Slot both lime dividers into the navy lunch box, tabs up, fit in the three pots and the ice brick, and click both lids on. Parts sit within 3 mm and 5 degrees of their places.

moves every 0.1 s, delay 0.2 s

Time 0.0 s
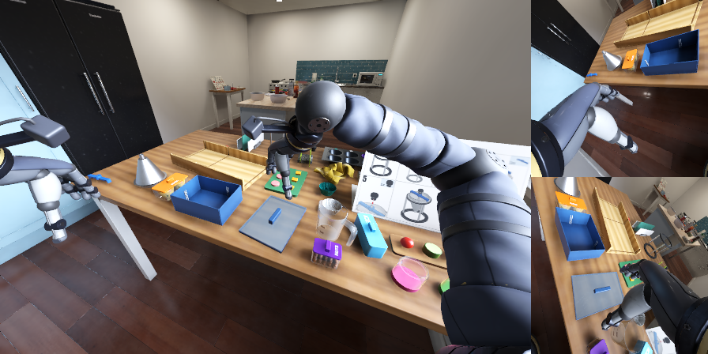C532 R504566345500600500467500594096t515488623i521606624m504606625r487607622l472604602e588546321 L407562313500600500533500406096t515512623i521394624m504394625r487393622l472396602e363547237 E481532

hold
R500498500 L500498500
R500494500e500494500 L500494500e500494500
R500489500e500488500 L500489500e500488500
R500484499e500483500 L500484499e500483500
R500480499e500480500 L500479499e500480500
R500474500e499477500 L500474500e501477501
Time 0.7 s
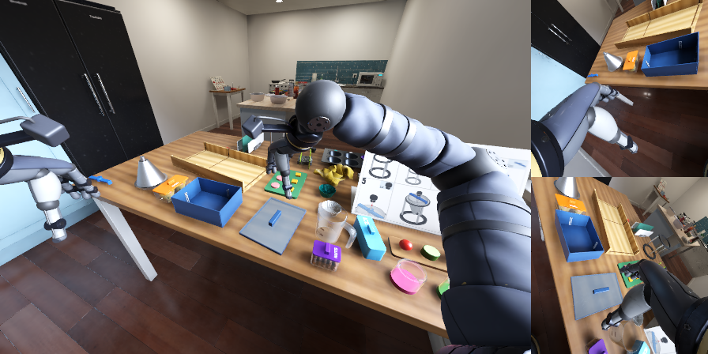C532 R504566345500600500467500594096t515488623i521606624m504606625r487607622l472604602e588547321 L407562313500600500533500406096t515512623i521394624m504394625r487393622l472396602e363547237 E481532

R500475500e499478500 L501475500e501478501
R500478500e499480500 L501479500e501480501
R500481500e500482500 L500481500e500482500
R500482500e500482500 L500482500e500482500
R500483500e500482500 L500482500e500482500
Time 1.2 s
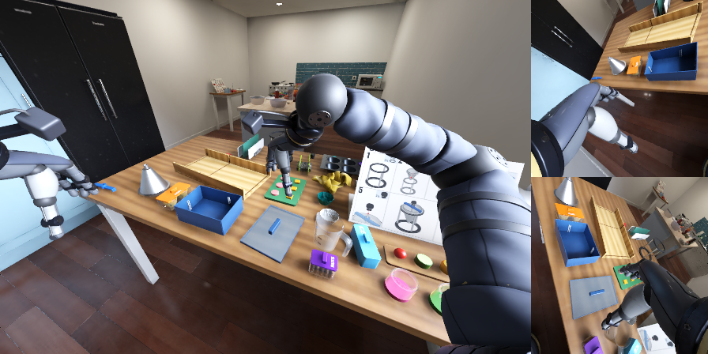C532 R504564345500600500467500594096t515488623i521606624m504606625r487607622l472604602e588546321 L407560313500600500533500406096t515512623i521394624m504394625r487393622l472396602e363546237 E481532

R500482500e500482500 L500482500e500482500
R501482500e500482500 L500482500e500482500
R500481500e500482500 L500482500e500482500
R500483500e500483500 L500483500e500483500
R500483500e500483500 L500483500e500483500
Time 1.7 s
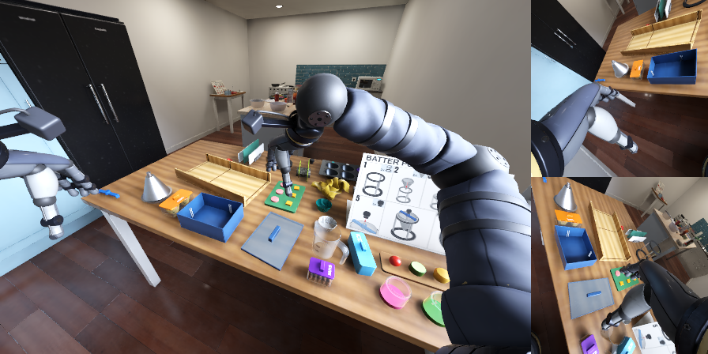C532 R504564345500600500467500594096t515488623i521606624m504606625r487607622l472604602e588546321 L407560313500600500533500406096t515512623i521394624m504394625r487393622l472396602e363547237 E481532

R500483500e500483500 L500482500e500482500
R500482500e500482500 L500482500e500482500
R500483499e500482500 L500483500e500483500
R500483499e501483500 L500483499e499483500
R500481500e501481500 L500481499e499481500
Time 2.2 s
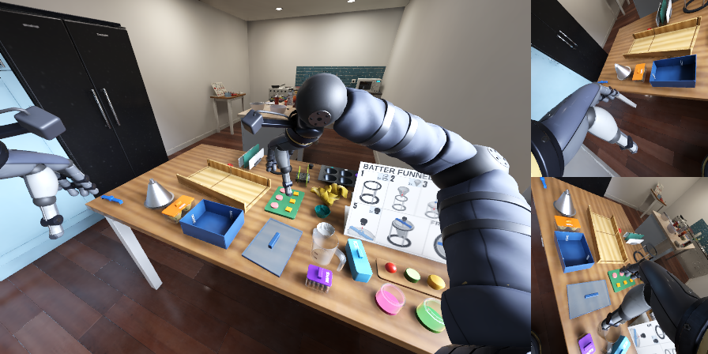C532 R504564345500600500467500594096t515488623i521606624m504606625r487607622l472604602e588546321 L407560313500600500533500406096t515512623i521394624m504394625r487393622l472396602e363546237 E481532

R500479500e500478500 L500479500e500478500
R500478500e500478500 L500478500e500477500
R501478500e500478500 L500478500e500478500
R500481500e501479500 L500481500e500479499
R500486500e502482500 L500486500e499482498
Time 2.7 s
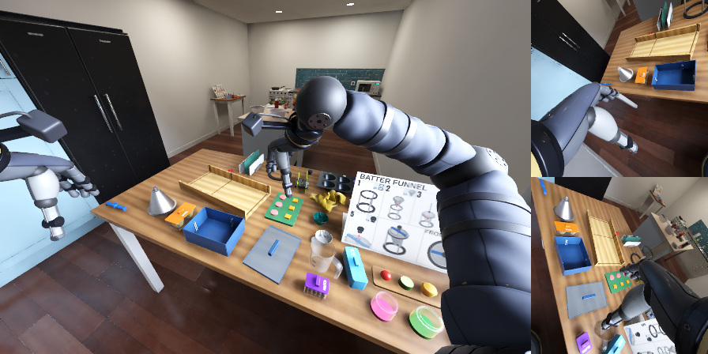C532 R504565345500600500467500594096t515488623i521606624m504606625r487607622l472604602e588547321 L407560313500600500533500406096t515512623i521394624m504394625r487393622l472396602e363547237 E481532

R500491500e501489500 L500491500e499489498
hold
hold
R500499500 L500499500
hold
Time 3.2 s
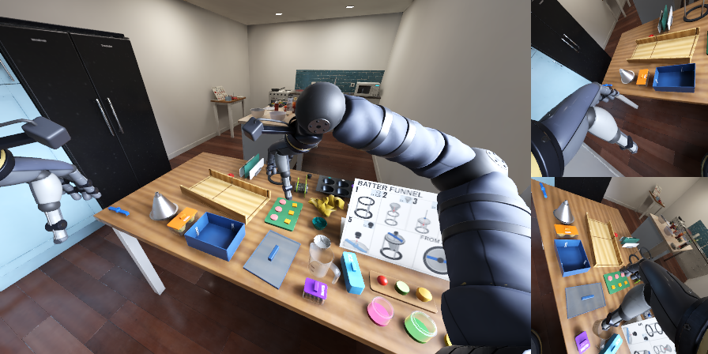C532 R504567345500600500467500594096t515488623i521606624m504606625r487607622l472604602e588546321 L407562313500600500533500406096t515512623i521394624m504394625r487393622l472396602e363547237 E481532

hold
E504504
E523520
E550543
E571561
E572561
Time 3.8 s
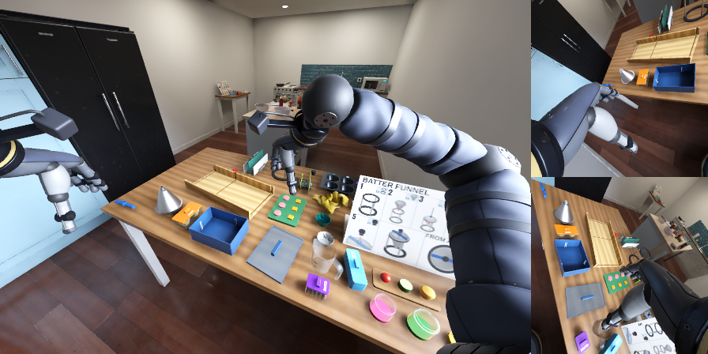C534 R509566344500600500472500596096t515488623i521606624m504606625r487607622l472604602e592545317 L411561317500600500528500404096t515512623i521394624m504394625r487393622l472396602e363546243 E483534

E550543
hold
hold
hold
hold
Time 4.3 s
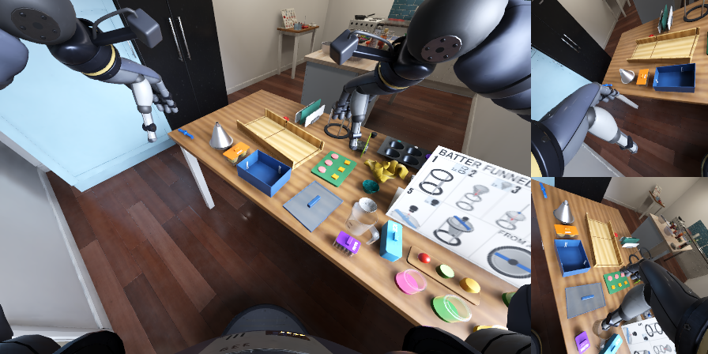C548 R541560337500600500499500600096t515488623i521606624m504606625r487607622l472604602e613540288 L439556338500600500501500400096t515512623i521394624m504394625r487393622l472396602e373540281 E500548

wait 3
B505500501
B515500503
B526500506
B536500509
B545500511
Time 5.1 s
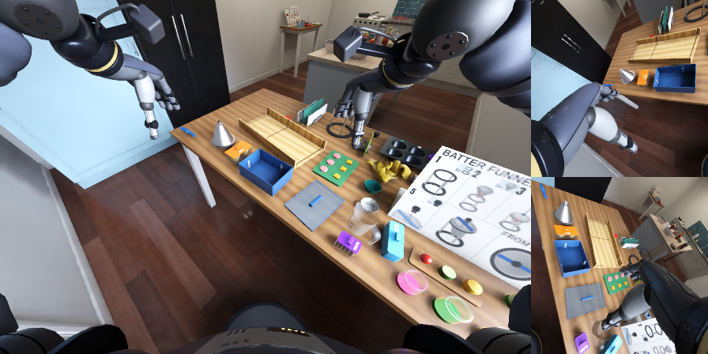C548 R541560337500600500500500600096t515488623i521606624m504606625r487607622l472604602e613540289 L440555339500600501500501400096t515512623i521394624m504394625r487393622l472396602e373541283 E500549

B553501512
B559501513
B564501513
B566501513
B567501515
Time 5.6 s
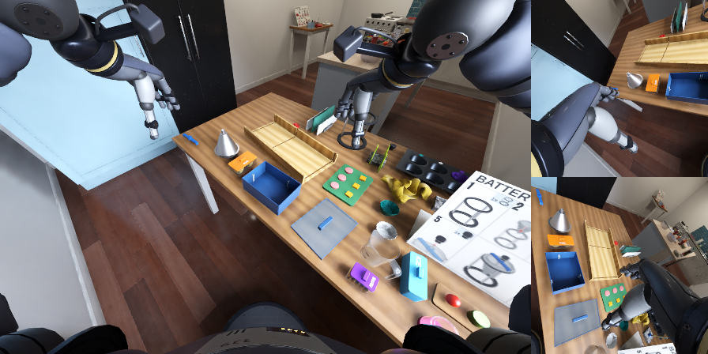C549 R541560337500600500500500600096t515488623i521606624m504606625r487607622l472604602e613540288 L440556339500600500500500400096t515512623i521394624m504394625r487393622l472396602e373540282 E500549

B567501514
B565501514
B560501513
B554501512
B546500509
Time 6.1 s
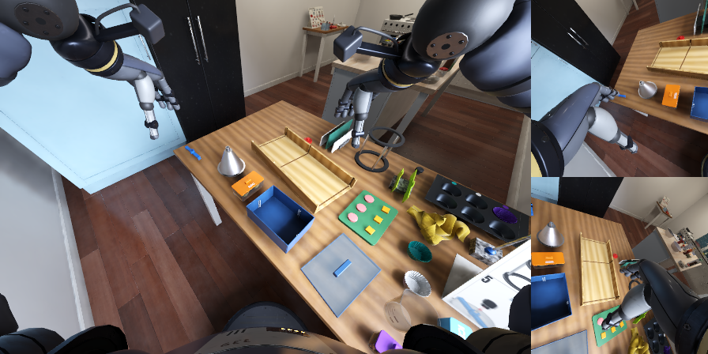C549 R541560337500600500500500600096t515488623i521606624m504606625r487607622l472604602e613540287 L440556338500600500500500400096t515512623i521394624m504394625r487393622l472396602e373540281 E500549

B538500507
B528500506
B518500505
hold
hold
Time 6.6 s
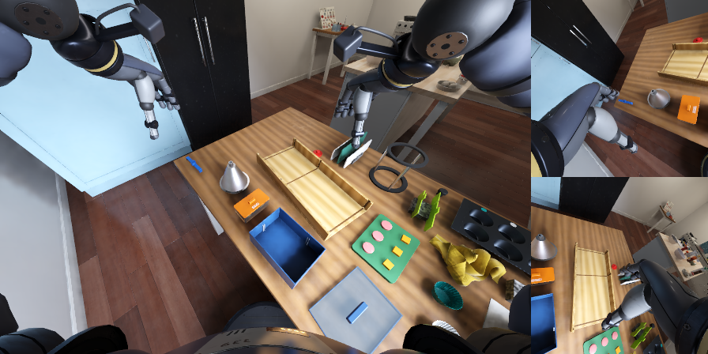C549 R541561337500600499500501600096t515488623i521606624m504606625r487607622l472604602e613540286 L440556338500600500500500400096t515512623i521394624m504394625r487393622l472396602e373540281 E500549

hold
hold
hold
hold
hold
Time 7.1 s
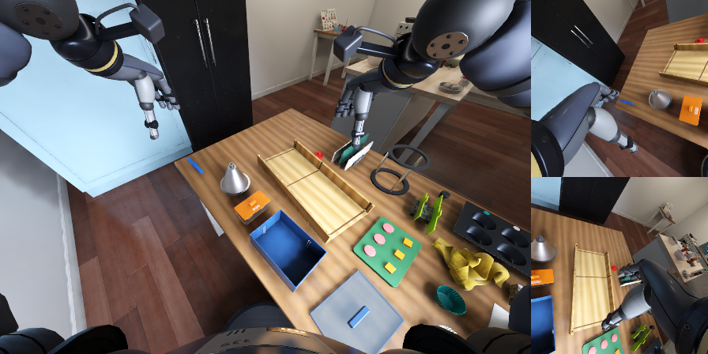C548 R541560337500600500500500600096t515488623i521606624m504606625r487607622l472604602e613540288 L440555339500600500500500400096t515512623i521394624m504394625r487393622l472396602e373540282 E500549

hold
hold
hold
Ri501500500r500492501l500499501
Ri502500500m501500500r500462496l502480507
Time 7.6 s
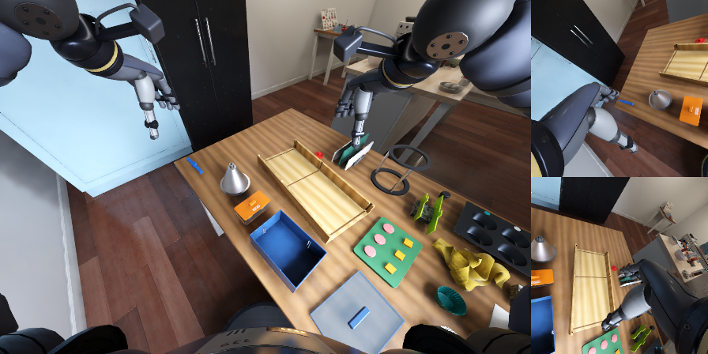C549 R541560337500600500500500600096t515488623i521606624m504606625r487607622l472604602e613540287 L440556339500600500500500400096t515512623i521394624m504394625r487393622l472396602e373540282 E500549

Rm502500500r502437471l505448499
Ri502500500m502500500r502445450l507437472
Rr502472451l505457452
Rr501495471
Rl500500481
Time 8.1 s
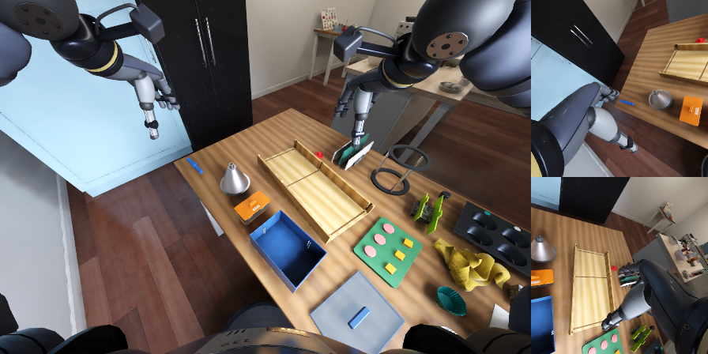C549 R541560337500600500500500600096t515488623i523605624m506606625r489545596l476554602e613540287 L440556338500600500500500400096t515512623i521394624m504394625r487393622l472396602e373540282 E500549

hold
R503505501t500508501i500489501m500492500r500500499l501500498
R508513502500499500500t500512501i500485501m500488500r500500499
R514525504500498500500t500512501i500486500m500488500
R520535507500496500500t500512500i500489500m500488500
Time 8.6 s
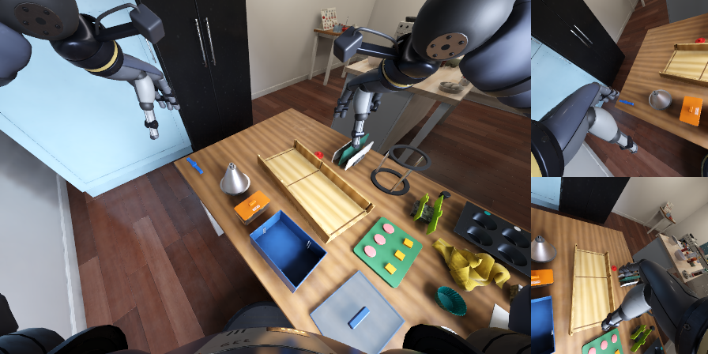C549 R542561337500600500500500600096t515489623i524603625m506605625r490540567l478539561e614541287 L440556338500600500500500400096t515512623i521394624m504394625r487393622l472396602e373540281 E500549

R524542508500495500500t500513500i500488500m500488500
R526545508500494500500t500513500i500487500m500488500
R526546508500492500500t500512500i500488500m500488500
R525545509500492500500t500511500i500488500m500488500
R526544509501491500500t500510500i500488500m500488500
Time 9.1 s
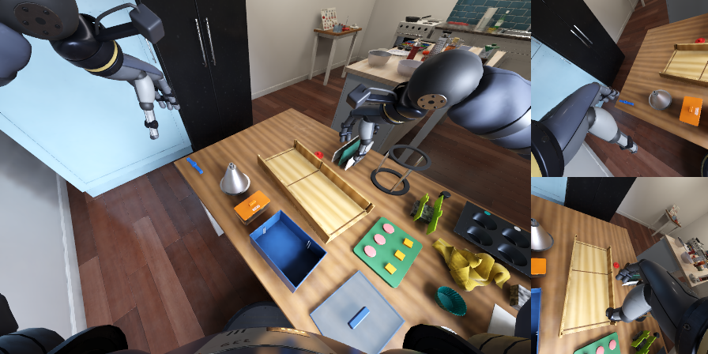C549 R552580341500600499492501600058t515510624i524580625m506585625r490540566l479539560e622552277 L440556338500600500500500400096t515512623i521394624m504394625r487393622l472396602e373540281 E500549

R527545508501491500500t500509500i500493500m500488500e511509475
R529544507500491500500t500509500i500494500m500493500
R531542506500490500500t500508500m500495500
R533540505500489501500t500504500m500496500
R535538504501489501500t500500499m500499500
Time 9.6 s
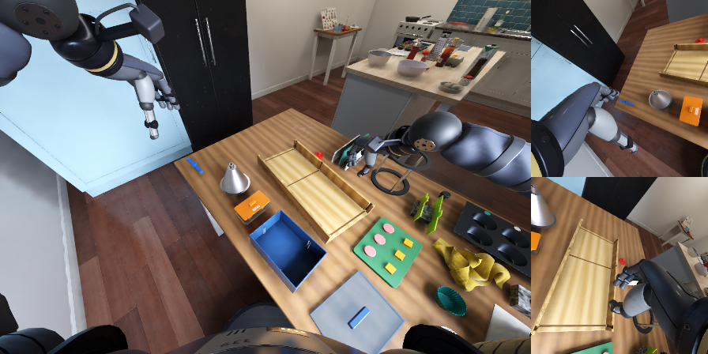C549 R567604345500600500476501597027t515524624i524566626m506567625r490540566l479539560e629559264 L440556338500600500500500400096t515512623i521394624m504394625r487393622l472396602e373540281 E500549

R538536502501490500500t501507498i499496499m500495498r500500499l500500499
R541533500500490499500t500502500i500499500m500499500r501500500
R543529498500489500500t500507499i499496499m500496499r500500499
R546526497501489500500t501513496i499494498m500493498r500500497l500500498
R548521495501489500500t500498500i500502500m500501500r499500500l500501500
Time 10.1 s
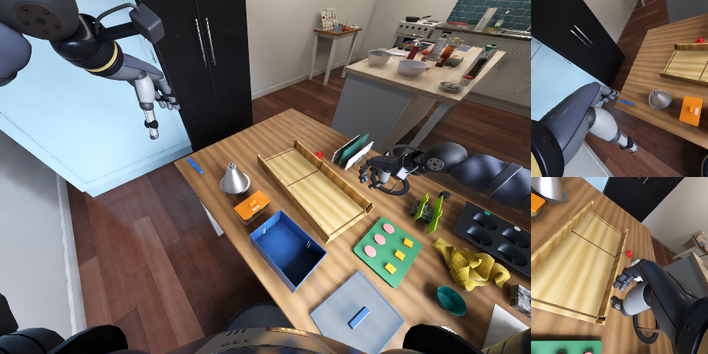C549 R586624347500600499457501590015t516532623i523561625m506562624r490540566l479539560e631562255 L440556338500600500500500400096t515512623i521394624m504394625r487393622l472396602e373540282 E500549

R549516492500489499500t499494502r500500501l500500501
R550510490500489499500t499491503
R550505489500490500500
R551503487500490500500
R551501486500490500500
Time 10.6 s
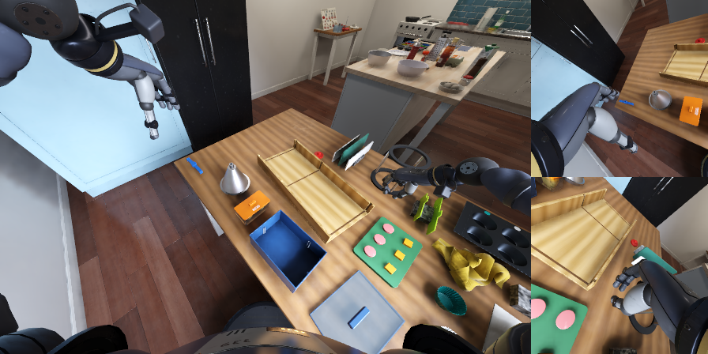C549 R612635344500600500441500580016t515531624i523563625m506563625r490540566l478539560e632563251 L440556338500600500500500400096t515512623i521394624m504394625r487393622l472396602e373540281 E500549

R551500486500491500500
R551500487500492499500
R549500488500493499500e496503517
R546500488500495500500e494505520
R536501491500496500500
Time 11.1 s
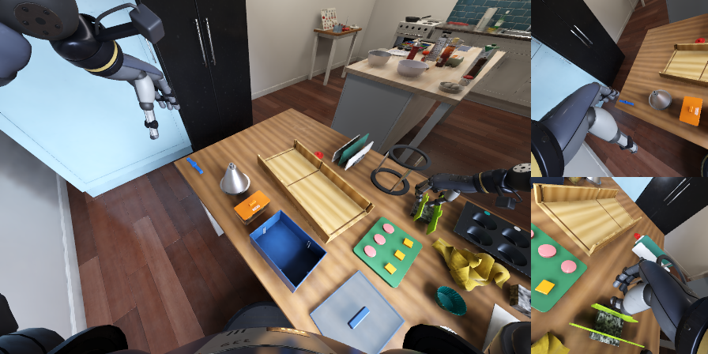C549 R640635337500600500428500570018t515530624i523563625m506563625r490540566l478539560e632565253 L440556338500600500500500400096t515512623i521394624m504394625r487393622l472396602e373540282 E500549

R521507493
R510507497500499499500
hold
hold
R500500500
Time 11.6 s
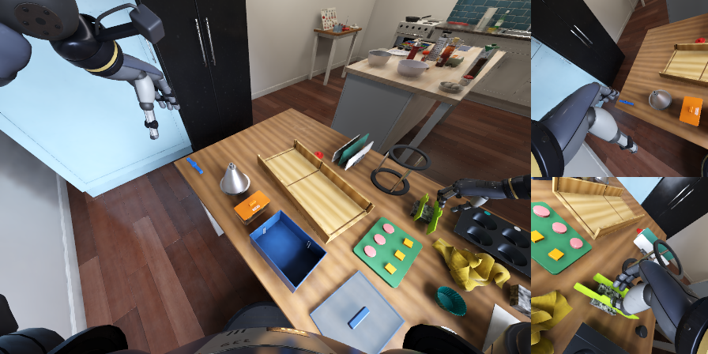C549 R655637332499600500424499565018t515530624i523563625m506563625r490540566l478539560e629568261 L440556338500600500500500400096t515512623i521394624m504394625r487393622l472396602e373540281 E500549

hold
R500505500
R501513500
R501519499
R501522499
R501519500500501500500
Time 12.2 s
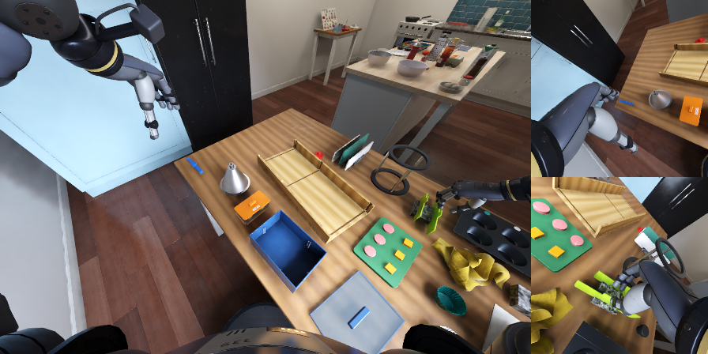C549 R656640332500600500424500565018t515530624i523563625m506563625r490540566l478539560e628570263 L440556338500600500500500400096t515512623i521394624m504394625r487393622l472396602e373540282 E500549

R500514501
R500509500
hold
hold
hold
